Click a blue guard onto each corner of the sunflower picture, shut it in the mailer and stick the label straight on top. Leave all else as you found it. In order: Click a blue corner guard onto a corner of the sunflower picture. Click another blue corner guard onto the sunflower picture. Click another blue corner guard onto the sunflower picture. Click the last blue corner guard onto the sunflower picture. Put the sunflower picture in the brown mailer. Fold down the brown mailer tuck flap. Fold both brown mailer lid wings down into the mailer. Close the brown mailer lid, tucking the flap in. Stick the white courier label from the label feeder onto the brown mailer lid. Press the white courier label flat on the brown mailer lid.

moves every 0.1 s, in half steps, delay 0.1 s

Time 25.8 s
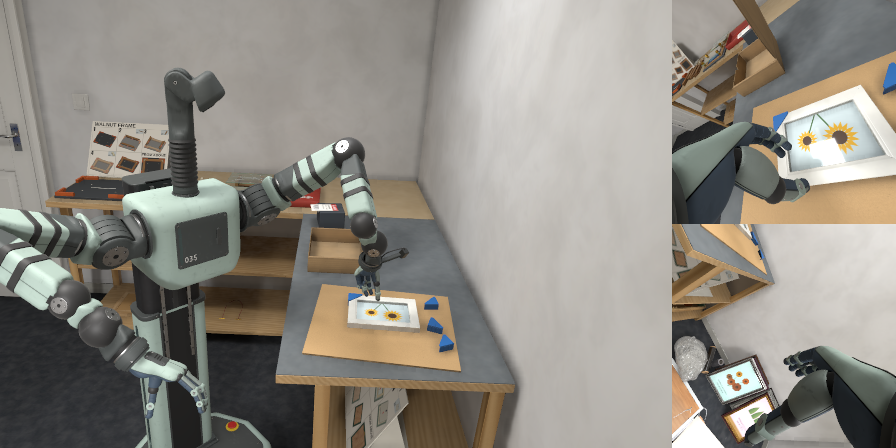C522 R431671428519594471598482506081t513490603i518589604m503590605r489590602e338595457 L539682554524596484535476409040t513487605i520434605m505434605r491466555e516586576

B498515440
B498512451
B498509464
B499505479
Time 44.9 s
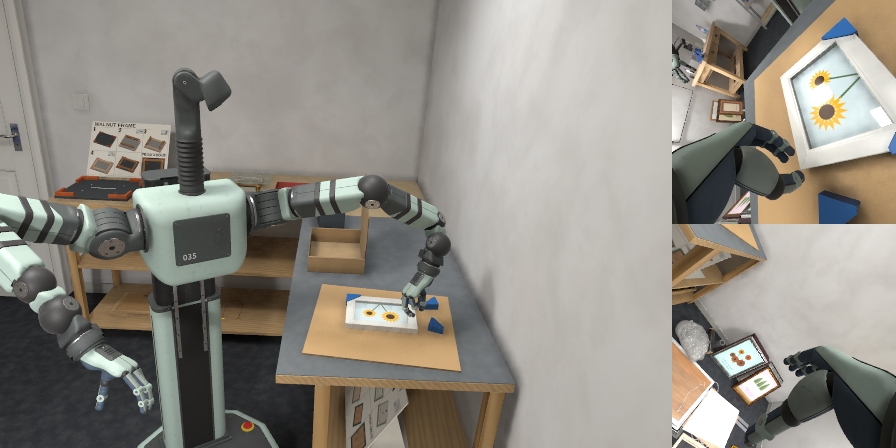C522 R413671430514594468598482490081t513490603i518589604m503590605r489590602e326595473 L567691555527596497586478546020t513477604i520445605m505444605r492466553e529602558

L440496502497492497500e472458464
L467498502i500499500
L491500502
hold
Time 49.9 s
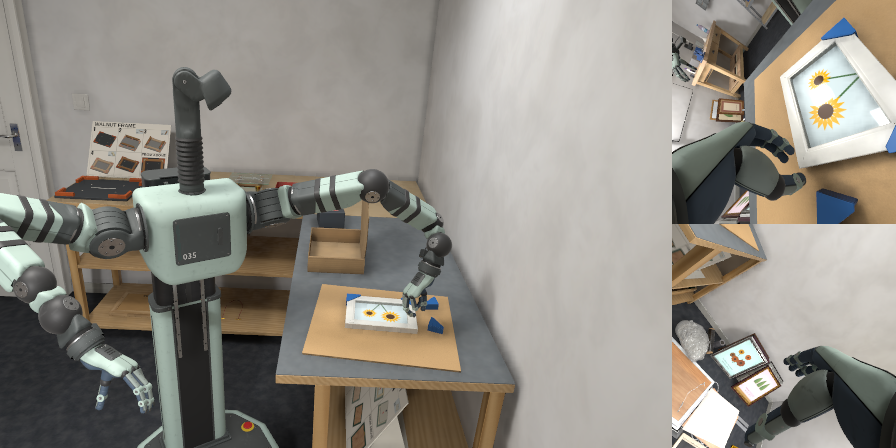C522 R413671430514594468598482490081t513490603i518589604m503590605r489590602e326595473 L567691555527596497585477547023t513479604i520444605m505443605r492466555e528598560

L460496502
L487500503
hold
L501500502500500500500t500502500i500499500m500498500
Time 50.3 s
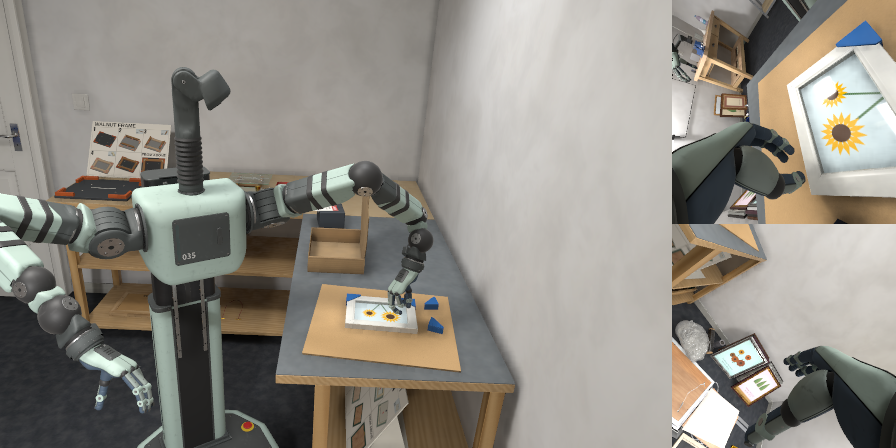C522 R413671430514594468598482490081t513490603i518589604m503590605r489590602e326595473 L560690555529596496583477550023t513478604i520443605m505443605r492466556e525595557

L520502503501502502500t500505500i500496500m500495500e511508523
L543508502505506505500t500509500i500492500m500492500e524524551
L559512502506508508500t500511500i500490500m500490500e534542570
L567514502508508510500t500510500i500490500m500491500e535562577
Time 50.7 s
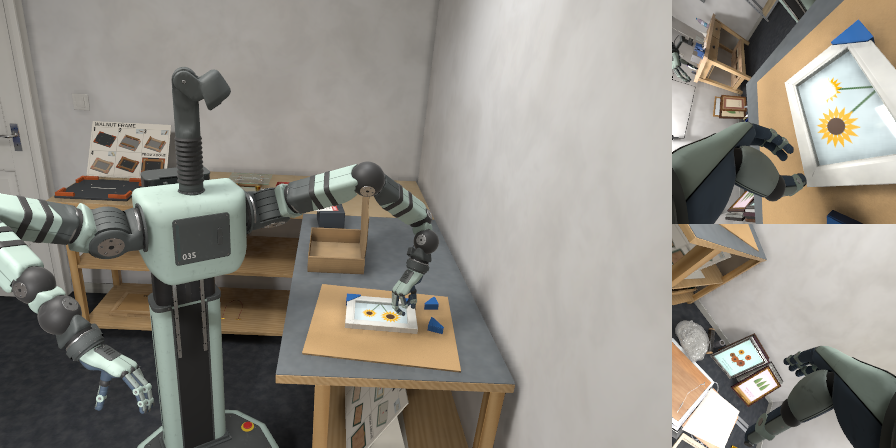C522 R413671430514594468598482490081t513490603i518589604m503590605r489590602e326595473 L566691555526596497586478547034t513484604i520437605m505437605r492466556e530600566

L569512503510506511500e533580574
L563510505510504511500i500497500m500497500e525588558
L554506505510504511500e517584533
L545502503510504511500e510580502
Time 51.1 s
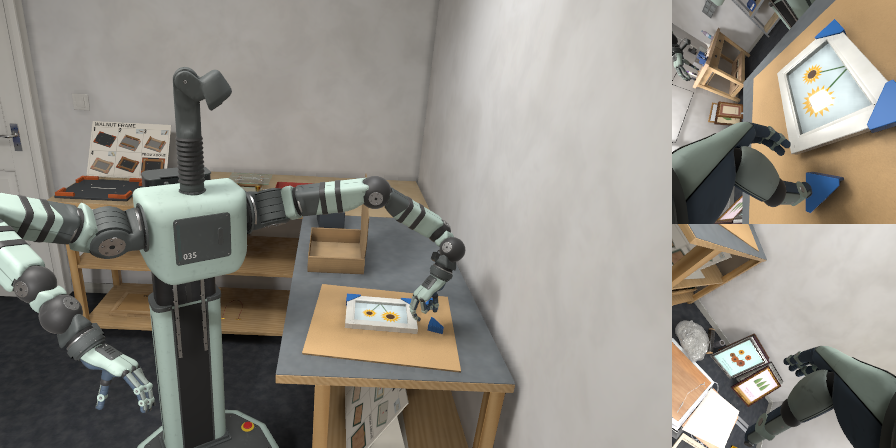C522 R413670430514594468598482490081t513490603i518589604m503590605r489590602e326595473 L580694556517598503589483542049t513492604i520430605m506430605r492466556e535617578

L525498500504504507500e504554491
L506498500501502502500
hold
hold
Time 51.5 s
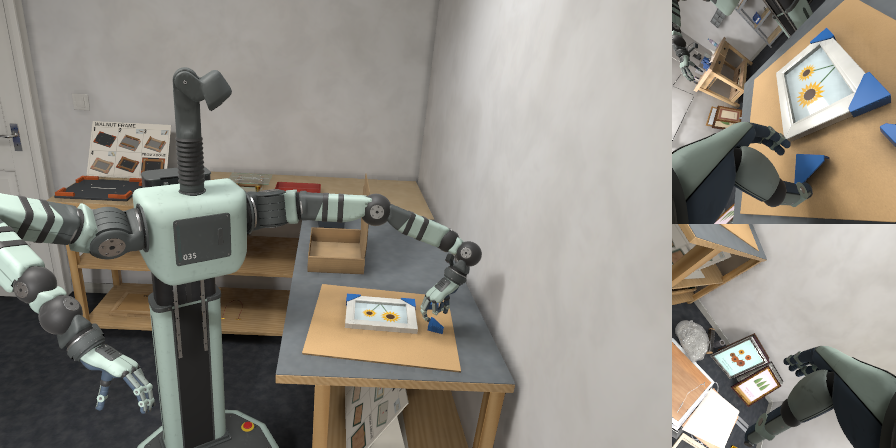C522 R413671430514594468598482490081t513490603i518589604m503590605r489590602e326595473 L584695556513599506591486540050t513492604i520430605m506430605r492466556e536624578

hold
hold
hold
hold
L496516501
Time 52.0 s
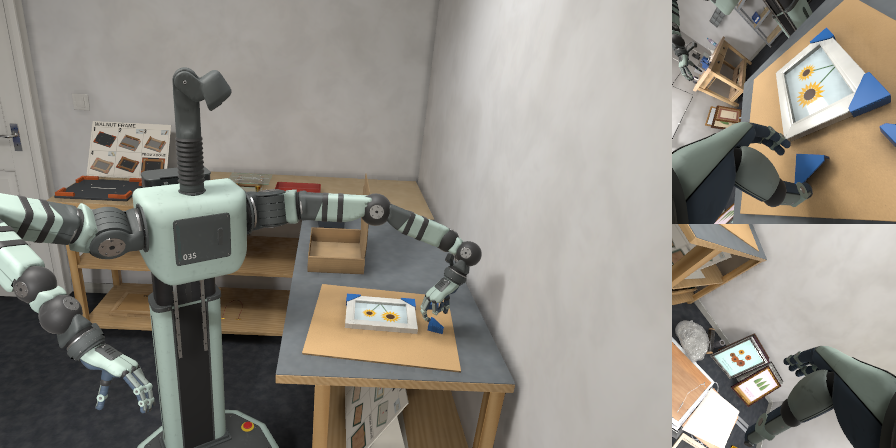C522 R413671430514594468598482490081t513490603i518589604m503590605r489590602e326595473 L584695556513599506591486540050t513492604i520430605m506430605r492466556e536624577

L494532500500498500500
L494538500
L496532499
L498520500
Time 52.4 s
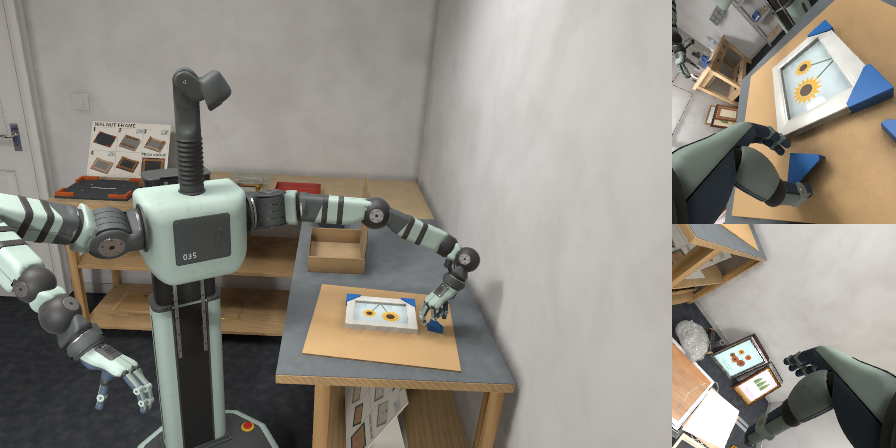C522 R413671430514594468598482490081t513490603i518589604m503590605r489590602e326595473 L584700556513599506590486540050t513492604i520430605m506430605r492466556e536627577

L498508501
hold
hold
hold
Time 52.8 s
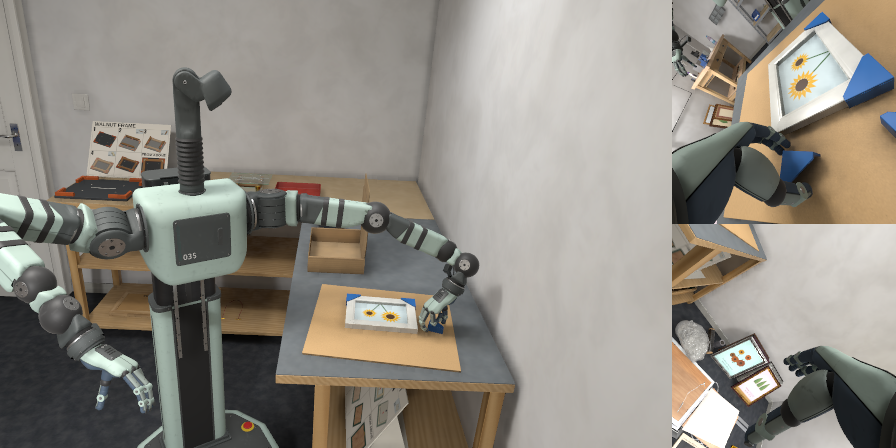C522 R413671430514594468598482490081t513490603i518589604m503590605r489590602e326595473 L584703556513599506590486540050t513492604i520430605m506430605r492466556e536629576

Lt500495500i500504500m500504500
Lt500492500i500507500m500507500
Lt500489500i500510500m500510500
Lt500496500i500505500m500505500
Lt500497500i500501500r500500499
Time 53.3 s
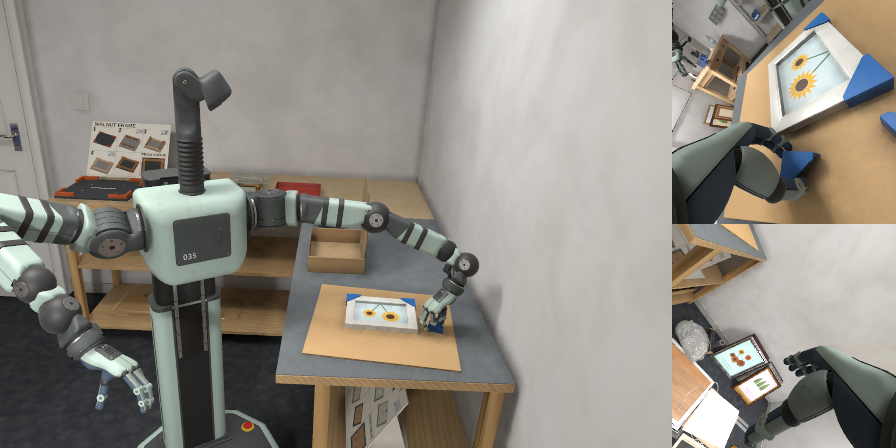C522 R413671430514594468598482490081t513490603i518589604m503590605r489590602e326595473 L584703556513599506590486540032t513483604i520438605m505438605r492466556e536629576

Lt500501500i500501500m500501500r499500500
Lt500497500i500505500m500505500
Lt500496500
hold
Li500501499m500501499
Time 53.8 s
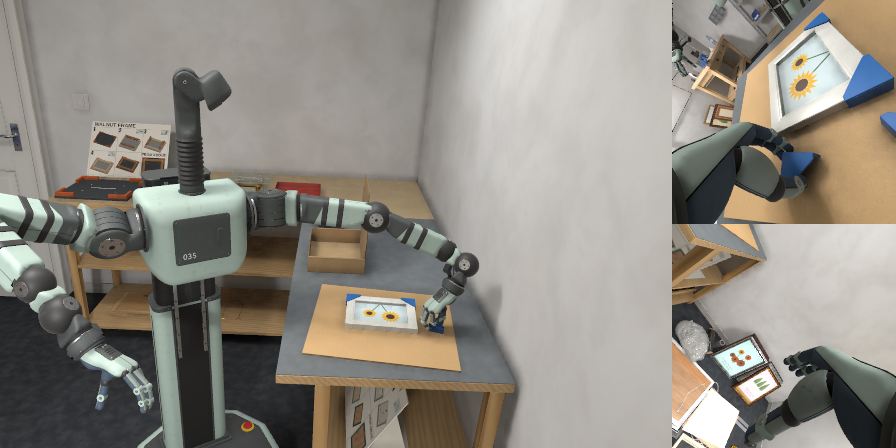C522 R413671430514594468598482490081t513490603i518589604m503590605r489590602e326595473 L584703556513599506590486540029t513483605i520441606m505441606r491466555e536629576

Lt500496499r501500498
hold
Li499501500r500500497
hold
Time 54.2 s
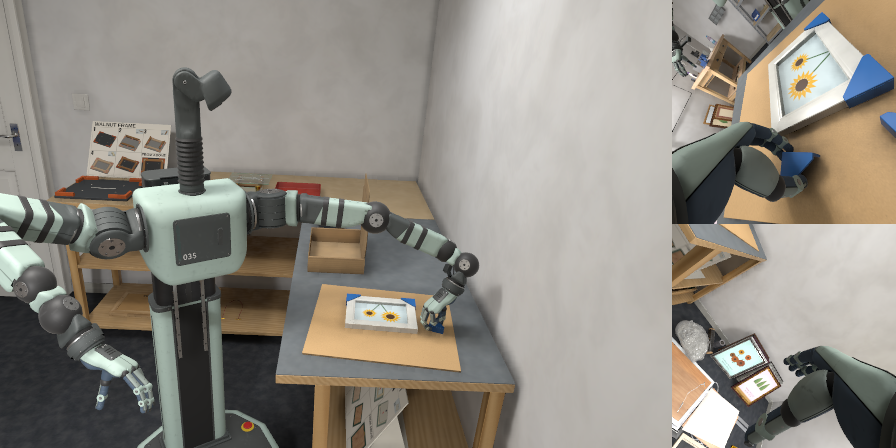C522 R413671430514594468598482490081t513490603i518589604m503590605r489590602e326595473 L584703556513599506590486540029t513482604i520440605m505441605r492466554e536629576

hold
hold
hold
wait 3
L496490501
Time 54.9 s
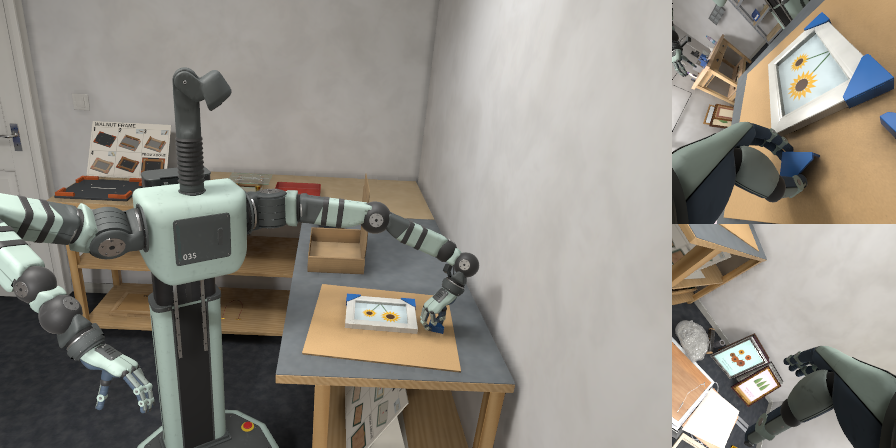C522 R413671430514594468598482490081t513490603i518589604m503590605r489590602e326595473 L584703556513599506590486540029t513482604i520440605m505440605r491466552e536629576

L496480501
L496470501
L494462500499500498500
L480462499496500493500
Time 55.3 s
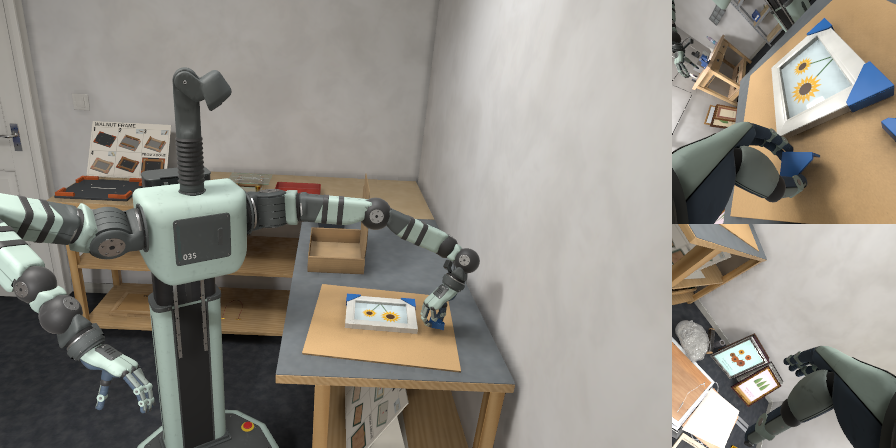C522 R413671430514594468598482490081t513490603i518589604m503590605r489590602e326595473 L584698556513599506590485540029t513482604i520440605m505440605r491466552e536625577

L464464497494498490500
L449470498490496489500
L438478499490494489500
L434484502490492489500
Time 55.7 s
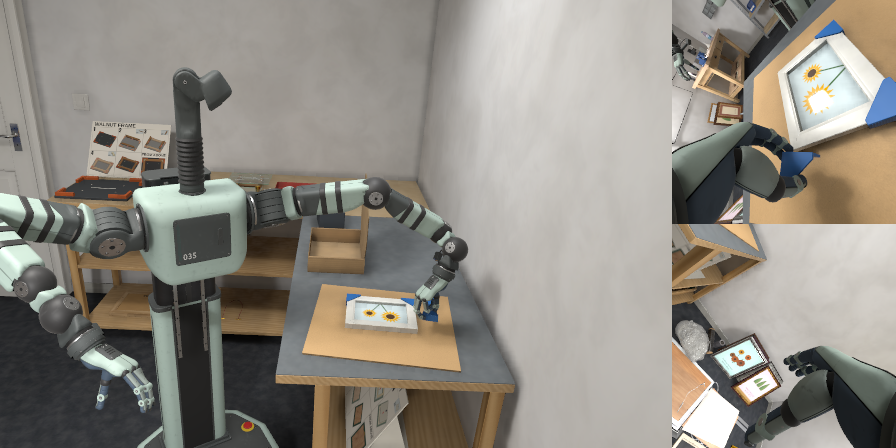C522 R413671430514594468598482490081t513490603i518589604m503590605r489590602e326595473 L575692555521598500588481543029t513482604i520440605m505440605r491466552e533606574

L434486502491492487500e468430430
L419490501490490489500
L395492499491488496500
L377496498494486500500
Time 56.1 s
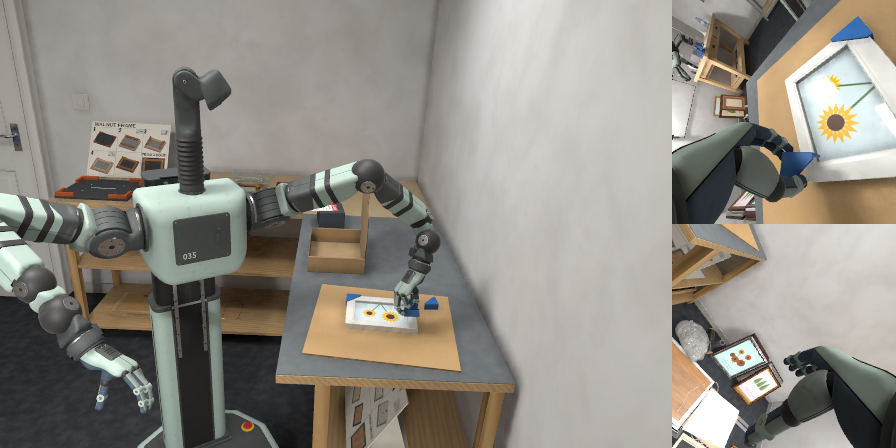C522 R413671430514594468598482490081t513490603i518589604m503590605r489590602e326595473 L558690555529596495583478551029t513482604i520440605m505440605r491466552e525592559

L373498497497484503500
L373506495504482507500
L374514493516482508500
L388518493527484509500
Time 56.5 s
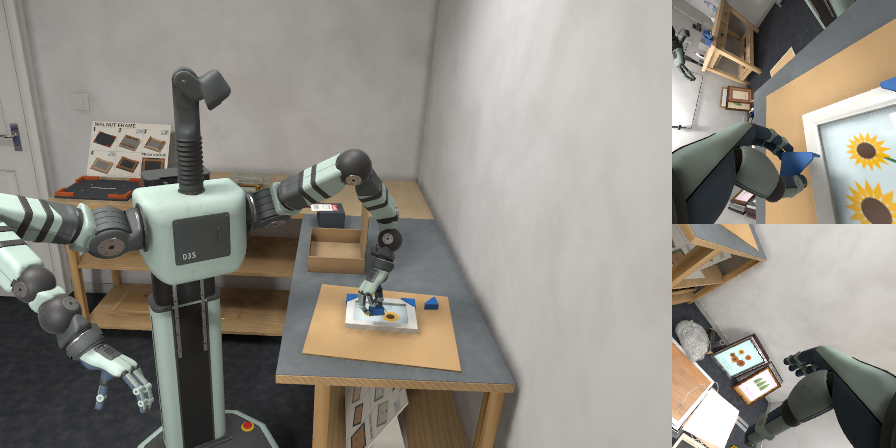C522 R413671430514594468598482490081t513490603i518589604m503590605r489590602e326595473 L532691554527596502576478561029t513482604i520440605m505441605r491466552e514585546

L409518494529484507500
L439514497521490505500
L473508501512496503500
L495502503
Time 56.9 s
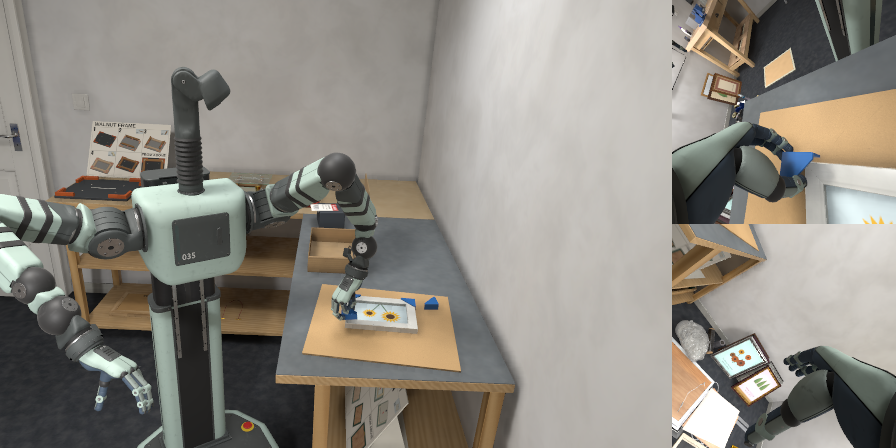C522 R412671429514594468598482490081t513490603i518589604m503590605r489590602e326595473 L518694553523595519572470562029t513482604i520440605m505441605r491466552e506585535

hold
hold
hold
hold
